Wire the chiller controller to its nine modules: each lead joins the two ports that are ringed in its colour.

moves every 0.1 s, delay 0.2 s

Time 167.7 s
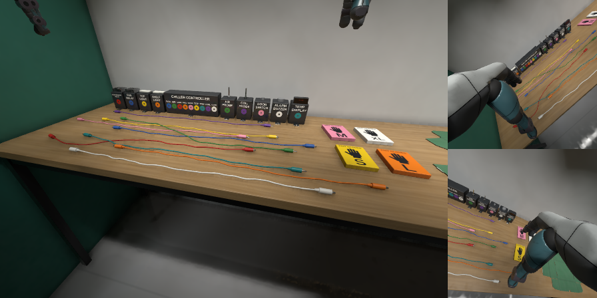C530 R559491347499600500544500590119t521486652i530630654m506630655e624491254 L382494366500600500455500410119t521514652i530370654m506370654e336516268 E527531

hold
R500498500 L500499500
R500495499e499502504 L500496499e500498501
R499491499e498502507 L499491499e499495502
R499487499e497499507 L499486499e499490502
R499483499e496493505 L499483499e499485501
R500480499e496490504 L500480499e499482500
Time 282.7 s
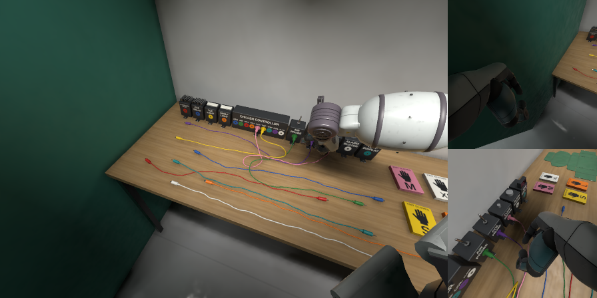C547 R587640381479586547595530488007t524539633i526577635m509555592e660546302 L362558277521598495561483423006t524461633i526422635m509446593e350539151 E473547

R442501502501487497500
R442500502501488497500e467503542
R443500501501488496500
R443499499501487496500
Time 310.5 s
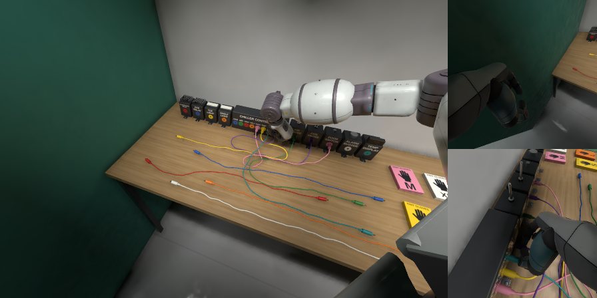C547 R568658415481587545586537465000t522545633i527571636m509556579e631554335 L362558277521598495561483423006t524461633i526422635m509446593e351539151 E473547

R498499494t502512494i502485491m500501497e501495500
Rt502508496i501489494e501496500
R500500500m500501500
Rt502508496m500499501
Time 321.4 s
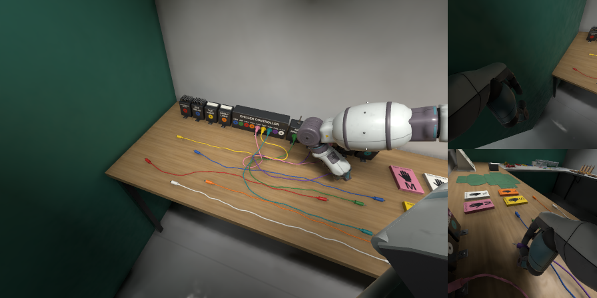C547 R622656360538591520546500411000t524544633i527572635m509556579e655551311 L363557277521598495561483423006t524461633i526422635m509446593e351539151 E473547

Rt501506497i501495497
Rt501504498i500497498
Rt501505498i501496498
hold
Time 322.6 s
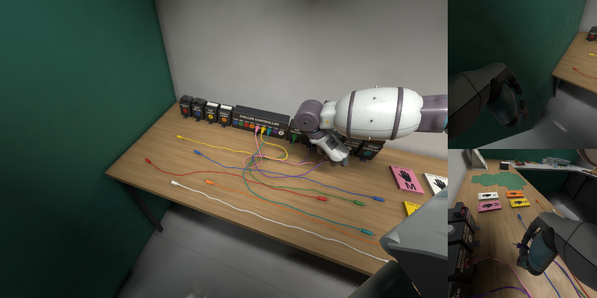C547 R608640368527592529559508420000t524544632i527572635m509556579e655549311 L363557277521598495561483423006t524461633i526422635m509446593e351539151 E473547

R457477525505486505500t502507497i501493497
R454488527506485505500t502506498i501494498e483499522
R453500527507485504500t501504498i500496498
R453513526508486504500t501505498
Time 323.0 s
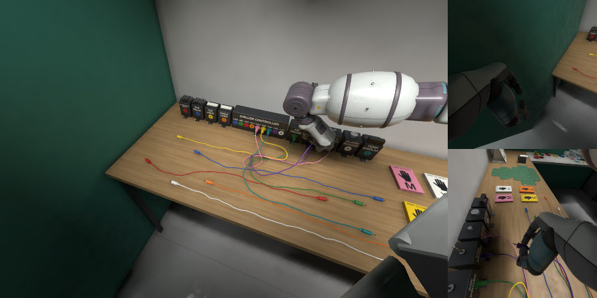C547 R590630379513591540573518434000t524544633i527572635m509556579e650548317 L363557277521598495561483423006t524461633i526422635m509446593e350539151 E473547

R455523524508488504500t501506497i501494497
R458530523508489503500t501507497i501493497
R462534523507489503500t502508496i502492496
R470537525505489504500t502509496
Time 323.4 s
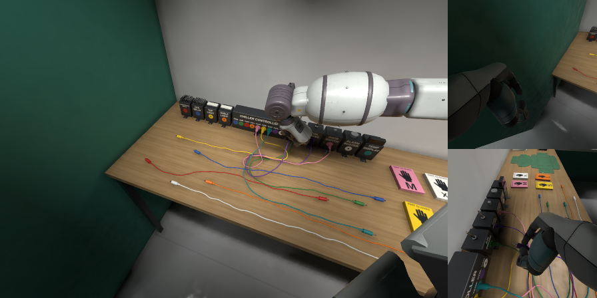C547 R569639391500586551583529452000t524545632i527572635m509556579e640551328 L363557277521598495561483423006t524461633i526422635m509446593e351539151 E473547

R480538526502489505500t503510496i502491495e486509511
R495536528499490506500t502510496
R507532528497491506500t502511496i501490495
R512521523496494505500
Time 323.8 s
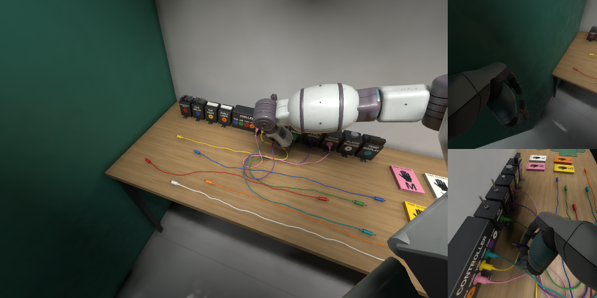C547 R561652401488585552587534464000t524545632i528572635m509556579e633556334 L363557277521598495561483423006t524461633i526422635m509446593e351539151 E473547

R510509518497496504500
R506501512
R504501507t501507497i501492496
R502500503t501505498i501495498
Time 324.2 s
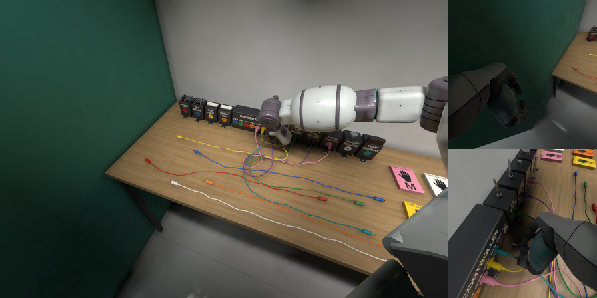C547 R564658408480586547587538468000t524545633i527572635m509556579e633557333 L362557277521598495561483423006t524461633i526422635m509446593e350539151 E473547

R501501502
R501500501
Rt501505498
hold
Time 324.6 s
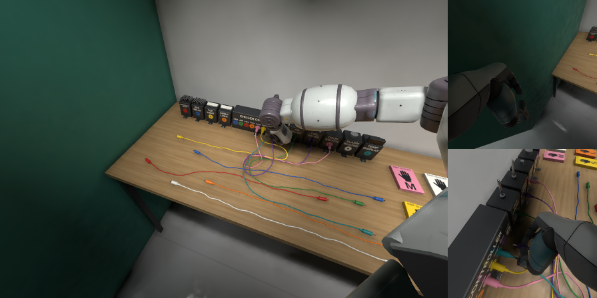C547 R565658410480586547587538468000t524545633i527572636m509556579e633557333 L363557277521598495561483423006t524461633i526422635m509446593e351539151 E473547

hold
R502501507499505500500
R505501513498509501500
R505501514
R504500511t502506498i501494497
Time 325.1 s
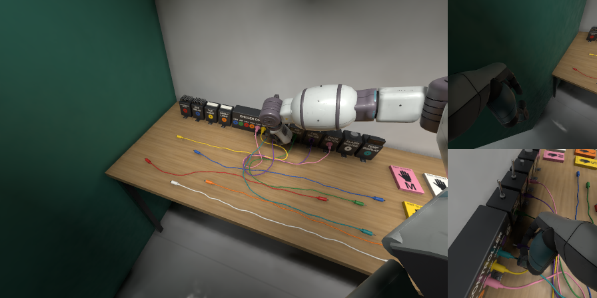C547 R566658411482586548585538464000t523545633i527572636m509556579e631557335 L362557277521598495561483423006t524461633i526422635m509446593e350539151 E473547

R503500507t502505498i501495497
R502499505
R501500503t501505498
Ri501494497
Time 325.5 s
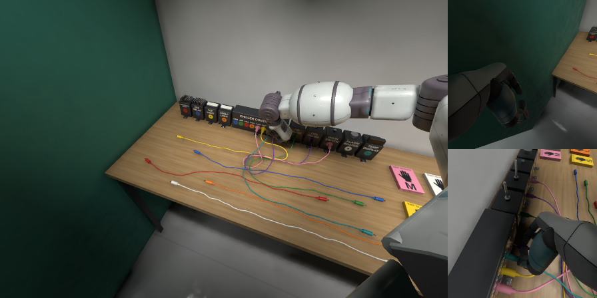C547 R567658415483587547584538461000t524545633i527572636m509556579e631558335 L363557277521598495561483423006t524461633i526422635m509446593e351539151 E473547

Rt501507497i501493497
Rt502508496i501492496
Rt503511495i502489495m500500501
R501500502t504518491i504482490m500499502
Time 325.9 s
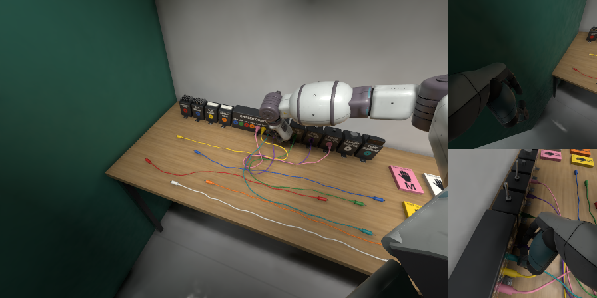C547 R567658416483586547584538461000t523545633i527572635m509556579e631558335 L363557277521598495561483423006t524461633i526422635m509446593e351539151 E473547

Rt505526485i505475484m500499501
R502500504i506475483
R502500506t506526484i506474483m500501499
Ri506474482
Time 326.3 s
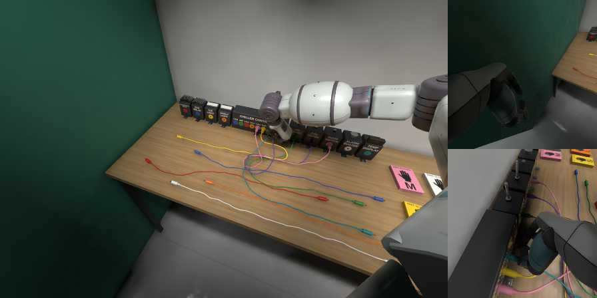C547 R567658416483586547584538461000t523546633i527572636m509555580e631558335 L363557277521598495561483423006t524461633i526422635m509446593e351539151 E473547

hold
hold
hold
hold
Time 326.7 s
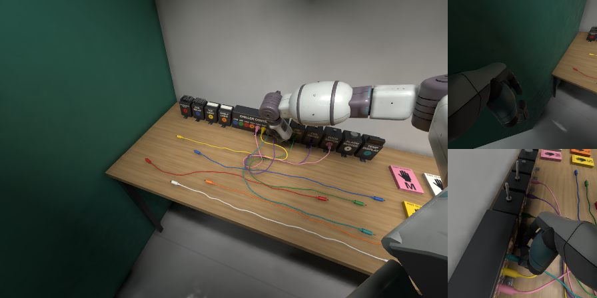C547 R567658416483587547584538461000t522547633i527573636m509556579e630558336 L363557277521598495561483423006t524461633i526422635m509446593e351539152 E473547

R500500500
R498500494t506522487i505477485m500500499
R496501488t505519489i504480488
R494501484t503515492i503484491m500500498
R495500486t503511494i502487493m500501497
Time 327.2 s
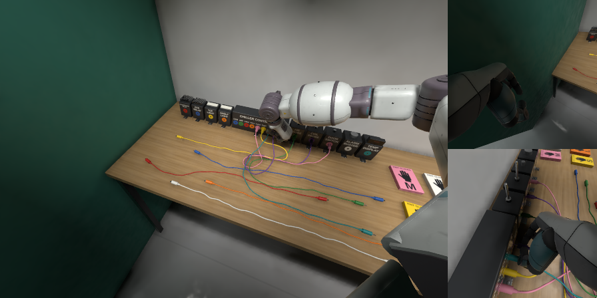C547 R567658414483586548584538461000t523546633i527572636m509556579e631558334 L363557277521598495561483423006t524461633i526422635m509446593e351539151 E473547

R496500490t502507497i501491496m500501497
R499500496t502506498i501493497m500500499
Rm500499501
Rt501506497m500499502
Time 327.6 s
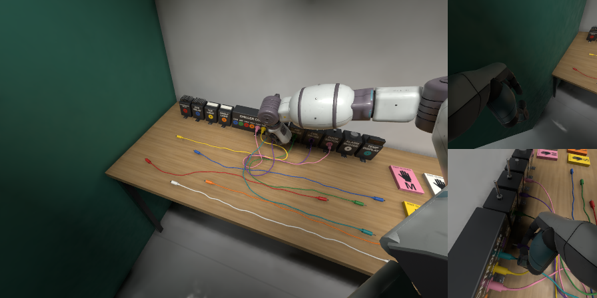C547 R565658410483586548584538461000t524545633i527572636m509557576e632558334 L363557277521598495561483423006t524461633i526422635m509446593e351539151 E473547

hold
Ri501494497
Rm500500501
R500500501500501500500
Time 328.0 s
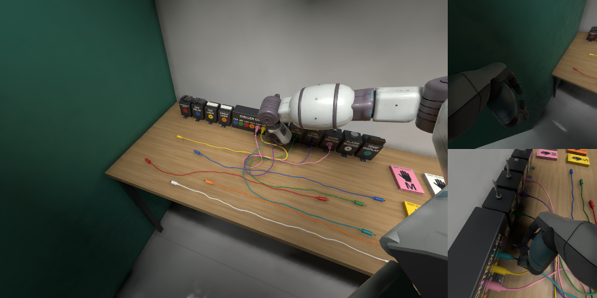C547 R565658410483586547584538461000t523545633i527572636m509556577e632558334 L363557277521598495561483423006t524461633i526422635m509446593e351539151 E473547

R502501507501501499500e496498504
R504502512502502499500
R505501513
R504500510
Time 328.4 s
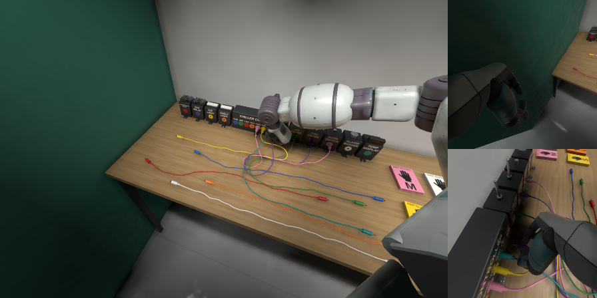C547 R566658412485586549584538460000t523545633i527572636m509556578e631557335 L363557277521598495561483423006t524461633i526422635m509446593e351539151 E473547

R503500507
R502500505
R501500503
hold
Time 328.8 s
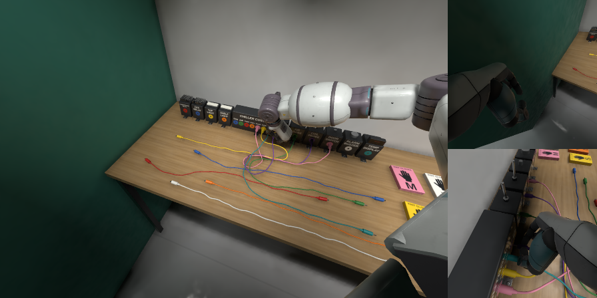C547 R567658415485586549583538459000t523545633i527572636m509556578e630557335 L363557277521598495561483423006t524461633i526422635m509446593e351539151 E473547

Ri501493496
Rt502508497i501492496
Rt502511495i502489494m500500501
R500500502t504518491i504482490m500499502
Rt506526484i506475483
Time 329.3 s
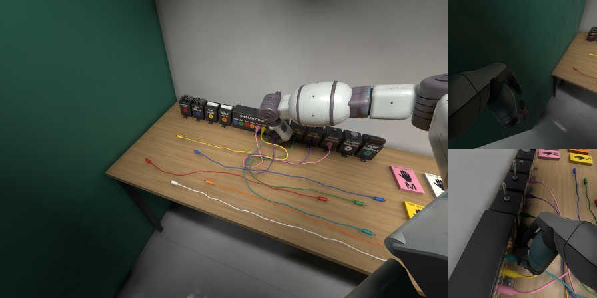C547 R567658415485586549583538459000t523545633i527572636m509556578e630557336 L363557277521598495561483423006t524461633i526422635m509446593e351539151 E473547

R501500504t506527483i506474482
R502500506m500500499
R502500506501500500500m500501499
Rt506526484
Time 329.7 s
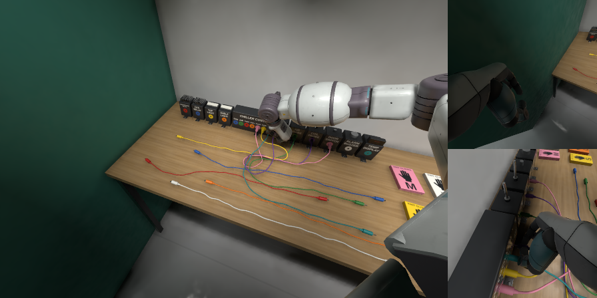C547 R567658416485586549583538460000t522546633i527572636m509555580e630557336 L363557277521598495561483423006t524461633i526422635m509446593e351539152 E473547

hold
hold
hold
R500499500t507525485i506475483
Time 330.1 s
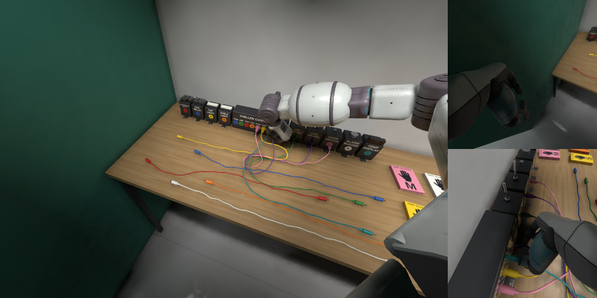C547 R567658416485585550583538460000t522546633i527572636m509556579e630557336 L363557277521598495561483422006t524461633i526422635m509446593e351539152 E473547

R498498494t506521488i505478486m500500499
R495499487t505518490i504481488
R494500484t503514492i503485491
R495500486t502511495i502488494m500501497
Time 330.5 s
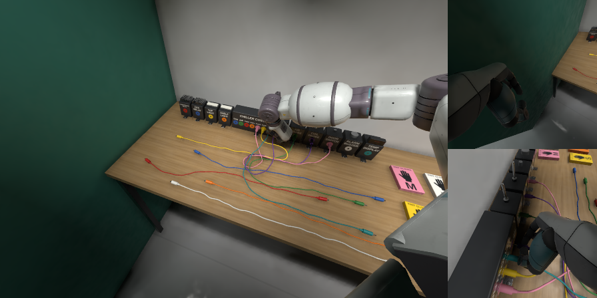C547 R566658413485585550583538460000t523546633i527572636m509556578e631557335 L363557277521598495561483423006t524461633i526422635m509446593e350539151 E473547

R497499491t502506497i501492496
R498500496i501493496m500500499
Rm500499501
Ri501493497m500499502
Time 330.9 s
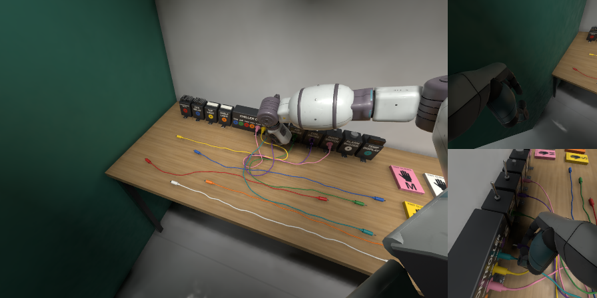C547 R565657409485585550583538460000t523545633i527572636m509557576e632557334 L363557277521598495561483423006t524461633i526422635m509446593e351539151 E473547

Rt501506497
Ri501494497
Rm500500501
R501499501
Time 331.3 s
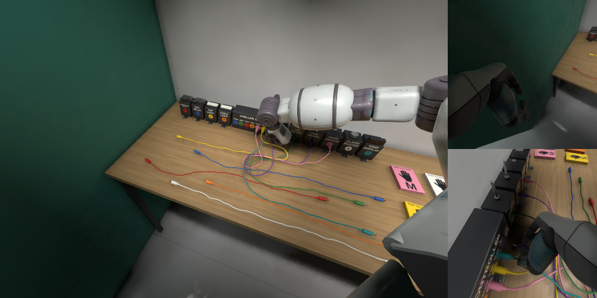C547 R565657409485585550583538460000t523545633i527572636m509556578e632557334 L363557277521598495561483423006t524461633i526422635m509446593e351539151 E473547

R503499508
R505498514499499500500
R505498514
R504498511
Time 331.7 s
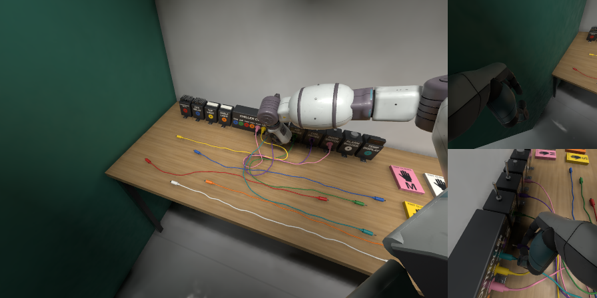C547 R566657412485586549584538460000t523545633i527572636m509556578e631557335 L363557277521598495561483423006t524461633i526422635m509446593e351539151 E473547

R503500507
R502500505
R501500503501500500500
hold
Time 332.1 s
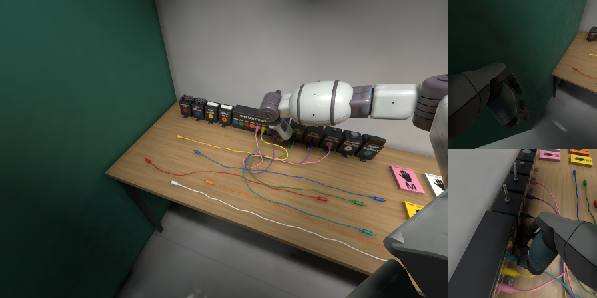C547 R567657416485586549584538460000t523545633i527572636m509556578e631557335 L363557277521598495561483423006t524461633i526422635m509446593e351539151 E473547

hold
Rt502507497i502493496m500500501
R501500501t502511495i502489494m500500502
R501500503t503513494i503487493m500500501
